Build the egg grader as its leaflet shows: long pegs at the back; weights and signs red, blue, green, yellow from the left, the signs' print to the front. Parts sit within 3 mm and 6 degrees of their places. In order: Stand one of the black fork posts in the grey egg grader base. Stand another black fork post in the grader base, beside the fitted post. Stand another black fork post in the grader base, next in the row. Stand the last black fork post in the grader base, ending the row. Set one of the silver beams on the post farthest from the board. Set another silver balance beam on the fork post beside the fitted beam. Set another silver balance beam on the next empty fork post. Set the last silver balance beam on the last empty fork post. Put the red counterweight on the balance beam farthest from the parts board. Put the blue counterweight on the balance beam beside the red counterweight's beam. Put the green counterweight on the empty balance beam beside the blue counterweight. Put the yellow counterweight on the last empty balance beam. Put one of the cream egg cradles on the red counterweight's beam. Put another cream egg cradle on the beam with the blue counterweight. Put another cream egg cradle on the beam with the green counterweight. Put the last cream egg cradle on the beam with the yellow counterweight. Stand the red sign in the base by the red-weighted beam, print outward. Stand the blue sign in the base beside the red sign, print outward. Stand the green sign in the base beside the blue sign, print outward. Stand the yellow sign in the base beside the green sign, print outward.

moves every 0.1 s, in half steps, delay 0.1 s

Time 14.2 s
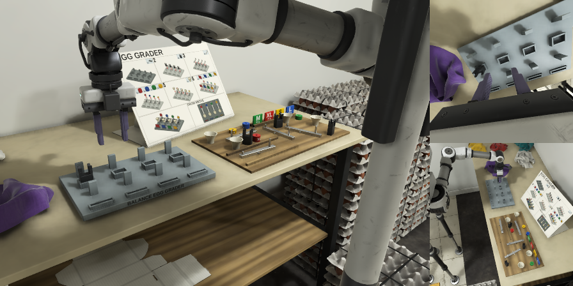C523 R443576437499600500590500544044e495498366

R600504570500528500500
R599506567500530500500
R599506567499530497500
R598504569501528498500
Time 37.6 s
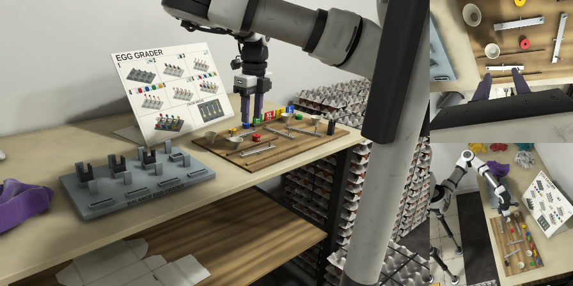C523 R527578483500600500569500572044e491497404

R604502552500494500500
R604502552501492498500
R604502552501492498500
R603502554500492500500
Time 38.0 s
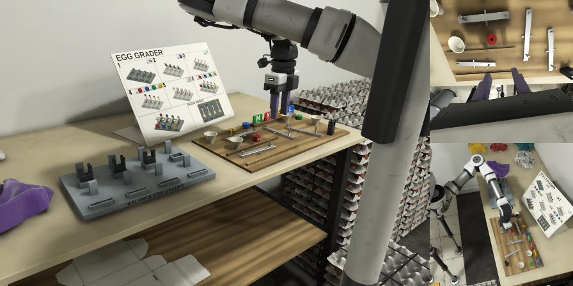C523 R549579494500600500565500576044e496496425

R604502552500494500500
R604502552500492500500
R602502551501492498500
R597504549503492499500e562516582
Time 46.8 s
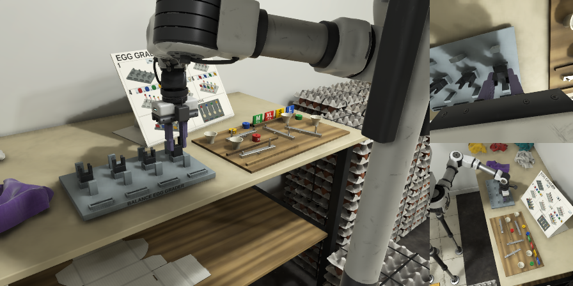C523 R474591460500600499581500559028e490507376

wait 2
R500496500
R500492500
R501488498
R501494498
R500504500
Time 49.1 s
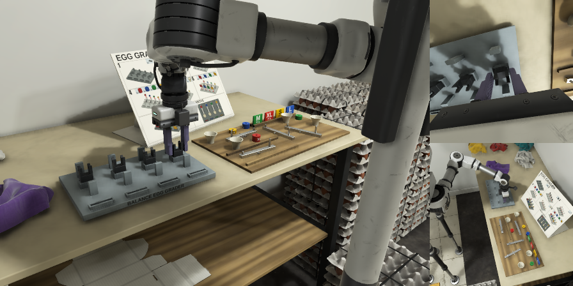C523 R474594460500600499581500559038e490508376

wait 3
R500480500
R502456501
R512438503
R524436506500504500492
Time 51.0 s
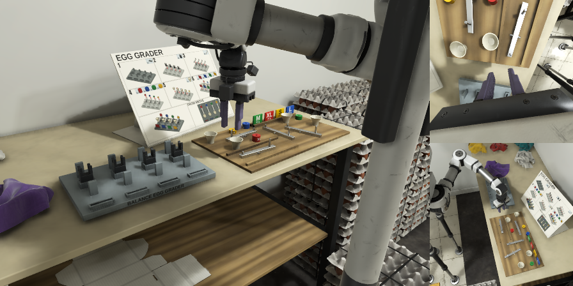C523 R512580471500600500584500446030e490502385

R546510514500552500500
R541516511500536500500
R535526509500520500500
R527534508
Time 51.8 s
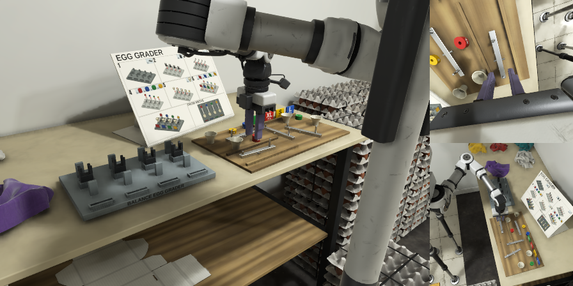C523 R526588475499600500556500417030e489506396

hold
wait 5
R494510499
R490522498
R492534499
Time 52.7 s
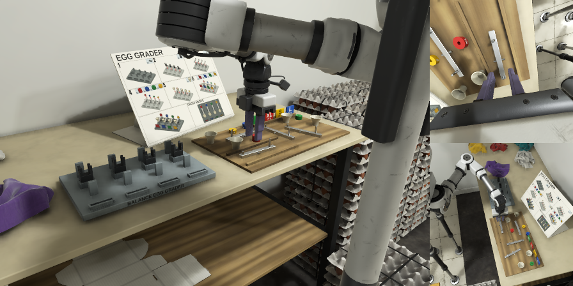C523 R526589475499600500556500417030e488507396

R496540500
R497544501
R500542500e496532500
R500534500e497530503
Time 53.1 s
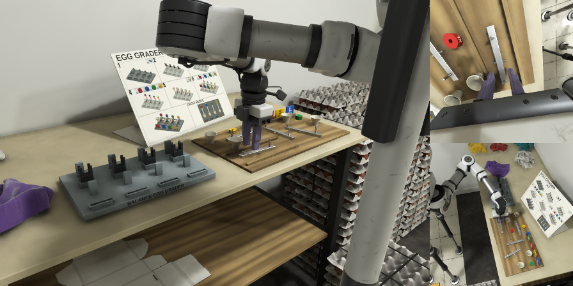C523 R524597475499600500556500417030e488511397

R500524500e498518504
hold
hold
hold
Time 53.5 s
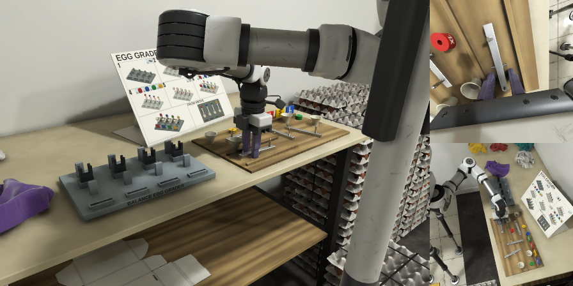C523 R525602474499600500556500417030e487515398

R500500500501500498478
hold
hold
hold
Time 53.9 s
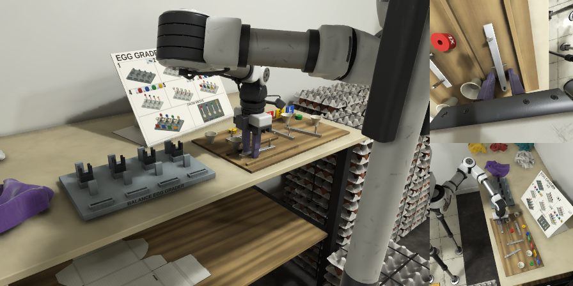C523 R525602474500600500556500417030e487515397

hold
hold
hold
hold
hold
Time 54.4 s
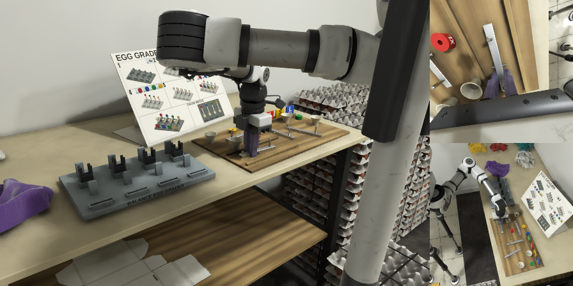C523 R525602474500600500556500417013e487515397

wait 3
R496482498
R492464494499498502500
R474454484500492500500
R457456474500484500500
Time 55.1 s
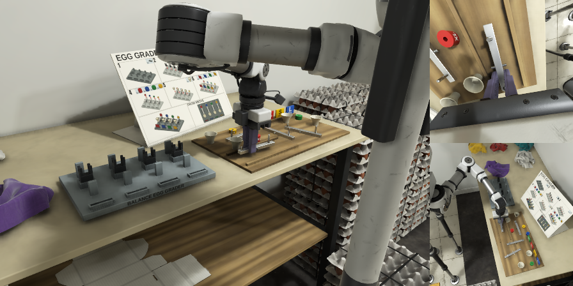C523 R523598474499600500557500418013e488513396

R442466468500474500500
R438476466500466500500
R434482462498462499500
R426484459500462500500
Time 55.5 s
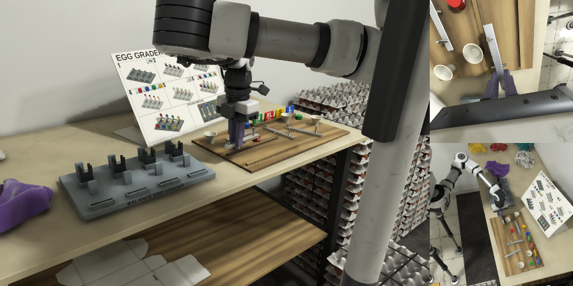C523 R512592467500600500571500430013e489508385

R421484457500462500500
R421486457500460500500
R419486456499460502500
R419486456499462502500
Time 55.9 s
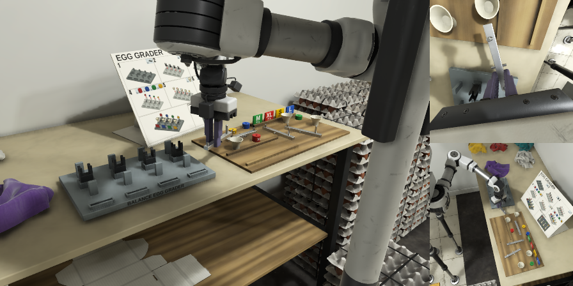C523 R496588458500600500588500452013e491506373

R419484456500462500500
R419484456500462500500
R420486454500460500500
R420486454500462500500
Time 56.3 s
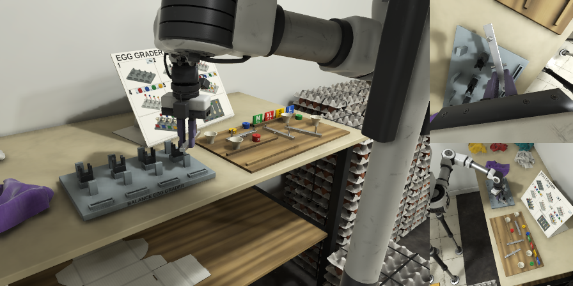C523 R480585449500600500597500477013e494504364

R419486456500462500500
R419486456499462502500
R419486456499460502500
R418484453500460500500
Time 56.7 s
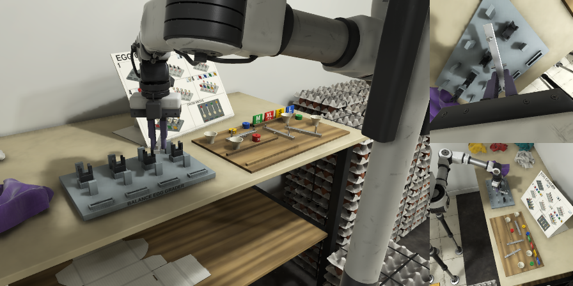C523 R463582440500600500600500505013e496503359

R418484453500462500500
R419486456499462502500
R423488457499462502500
R428488460500462500500
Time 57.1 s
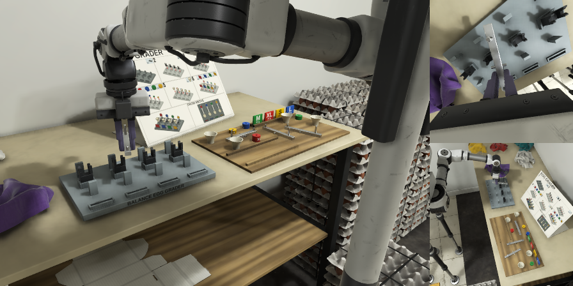C523 R447579431500600500595500532013e497503358

R436492466500464500500
R447498472500468500500
R456504476499474502500
R462510477499482502500
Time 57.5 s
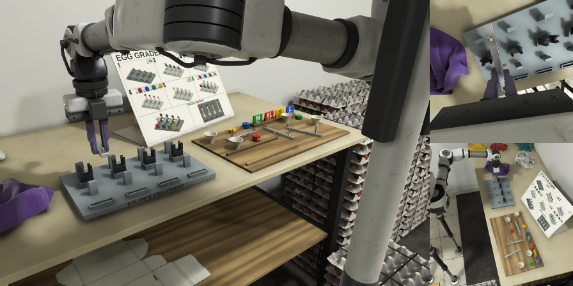C523 R435578424500600500584500554013e496504360

R469520482499490502500
R475528487
R487526494500500500500
R496520498
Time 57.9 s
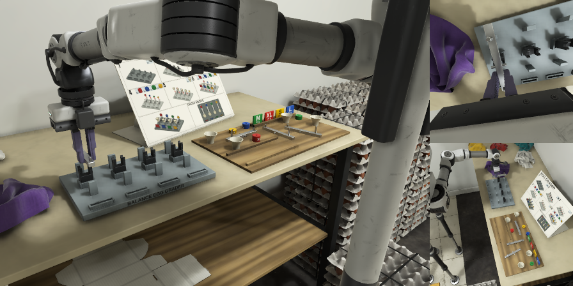C523 R429583421500600499581501559013e495507361

R500510500
hold
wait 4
R500502500
R500504500
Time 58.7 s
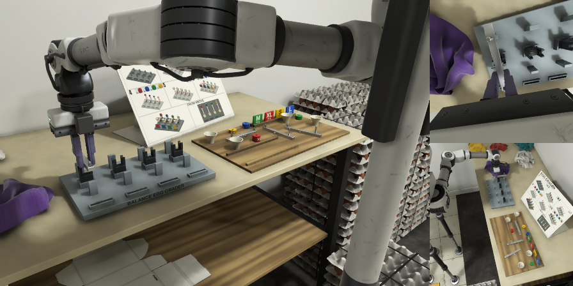C523 R429584421500600500581500559013e494508362

R503508499
R503510499
R500512500
R498512499
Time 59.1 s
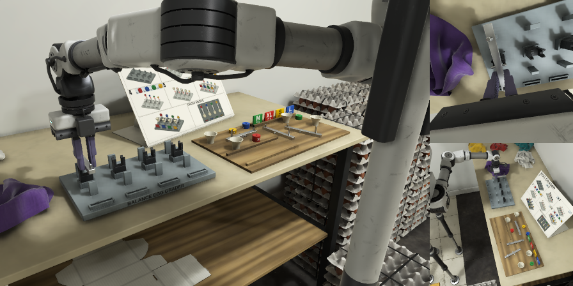C523 R429586420500600499581500559013e494509361

R500510500
R500510500
R500510500
R500512500
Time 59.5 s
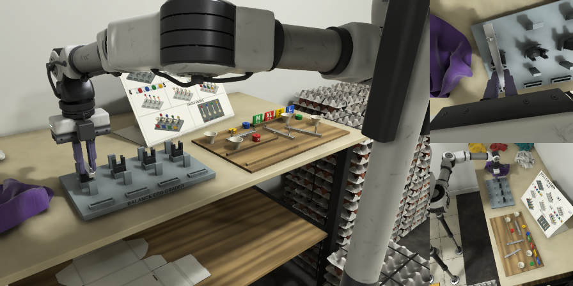C523 R429588420500600499581501559013e494510362

R500510500
hold
hold
hold
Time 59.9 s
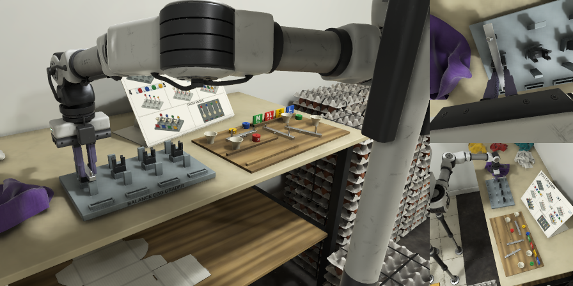C523 R429590420500600500581500559013e494511362

R500498500500500500511
hold
hold
hold
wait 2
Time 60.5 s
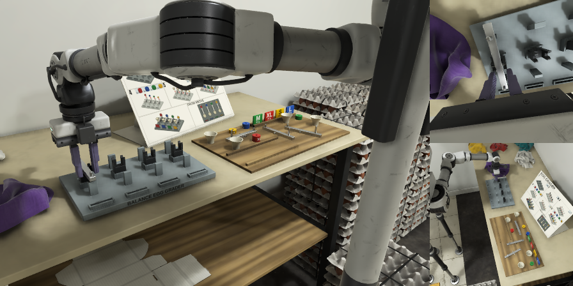C523 R429590420500600500581500559024e494511362

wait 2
R500480500
R505460504500498500506
R520448520500494500500
R540452537500488500500
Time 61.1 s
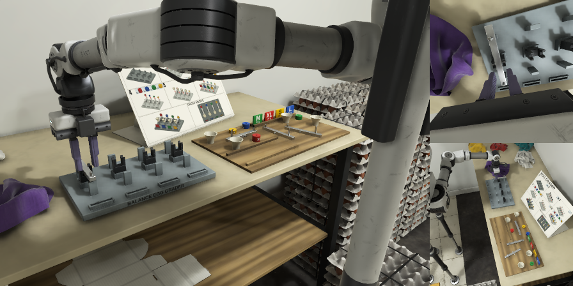C523 R429585421500600500580500560024e494509361

R554466552500476500500e503476503
R562482558500466500500
R570496565501460498500
R577500573501460498500
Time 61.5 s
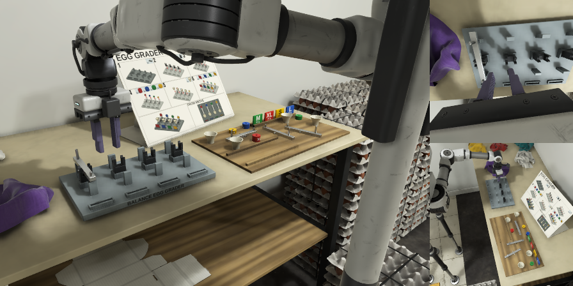C523 R440579431499600500568501573030e495504362

R582502577501460498500
R581502579500460500500
R582502577500460500500
R581500579500460500500
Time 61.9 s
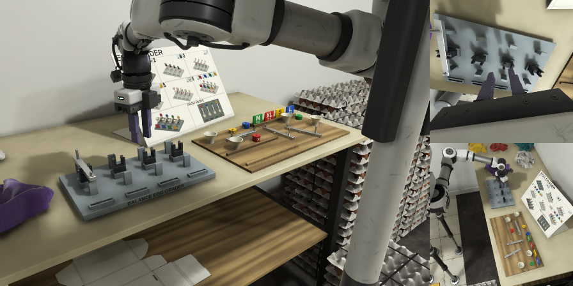C523 R457579447499600500545501589030e494500367

R583502580501460498500
R583502580501460498500
R584502578501460498500
R582500577500460500500
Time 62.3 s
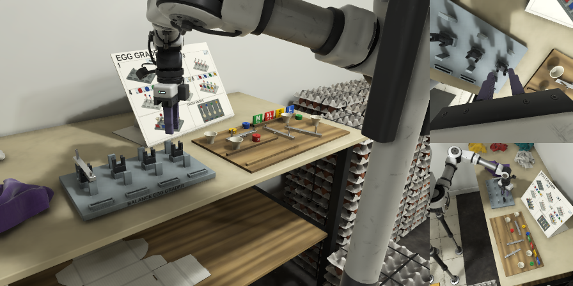C523 R473580463500600500519500598030e493496377

R582500577500458500500
R582502577500458500500
R582502577501460498500e499500578
R581502579501460498500e494524574
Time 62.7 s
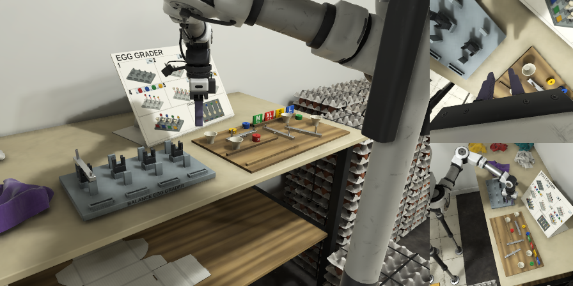C523 R490580479500600500490500599030e492493392

R581502579500460500500e497528577
R584502578500460500500
R582500577500460500500
R576502575500460500500
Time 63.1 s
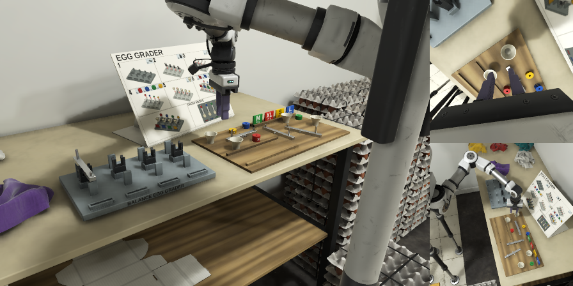C523 R507580495500600500463500593030e492496408

R568506565500462500500
R557510554500466500500
R546512544500472500500
R539516537500480500500
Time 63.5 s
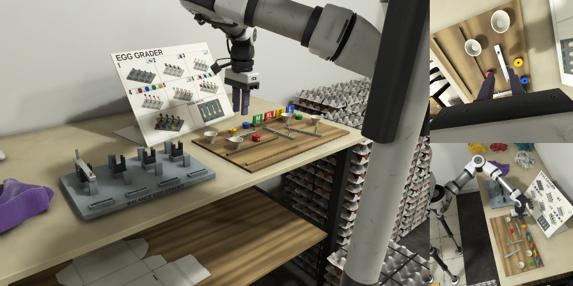C523 R520582508500600499440500580030e496496424

R527526527
R520534520
R510530511
R503522503
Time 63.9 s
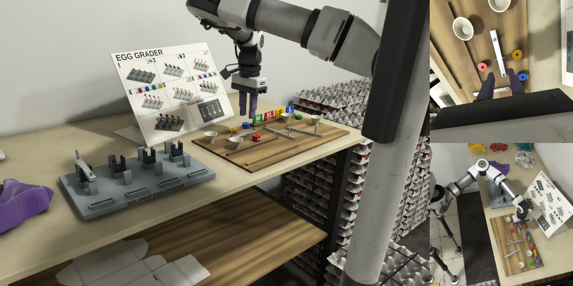C523 R525587513500600499435500576030e499499432

hold
hold
hold
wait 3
R504512502
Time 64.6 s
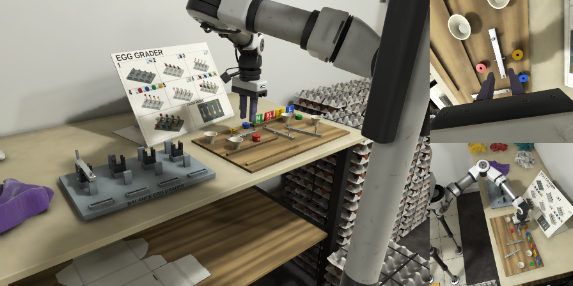C523 R525589513500600500435500576030e499500433

R507522503
R507534503
R504540502
R500544500
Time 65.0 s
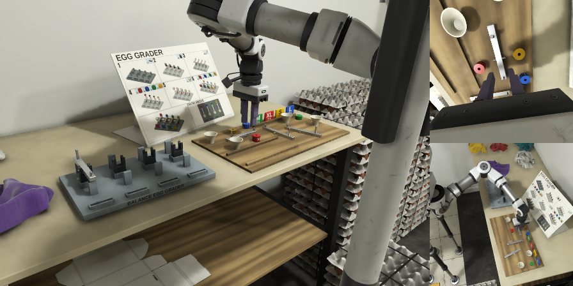C523 R526594514500600499435500576030e499502434

R500540500
R500532500
R500522500
R500512500
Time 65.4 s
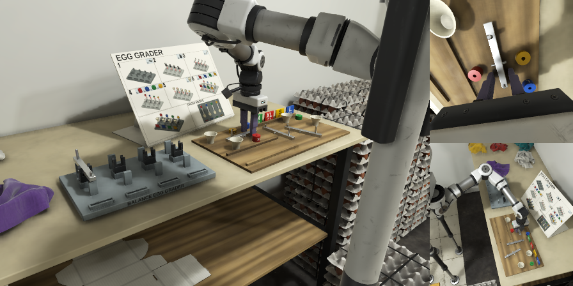C523 R526601514500600499436500576030e499506436

hold
hold
R500500500500500500478
hold
hold
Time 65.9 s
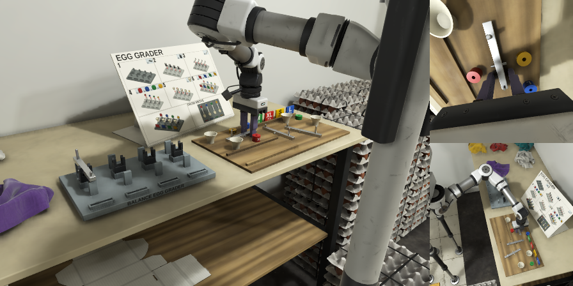C523 R526602514500600500436500576030e499507436

hold
hold
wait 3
R499480497
R494460493
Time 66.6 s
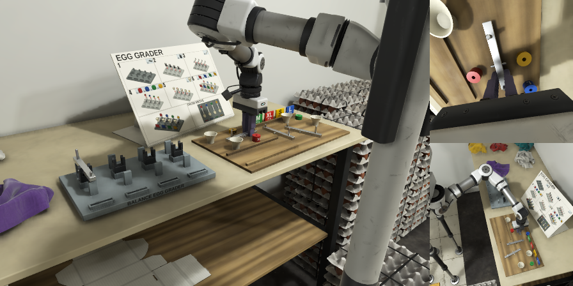C523 R526602514500600499436500576013e499507436

R478448480500506500500
R463450464500514500500
R451460452501526498500
R448472449501534498500e476490430
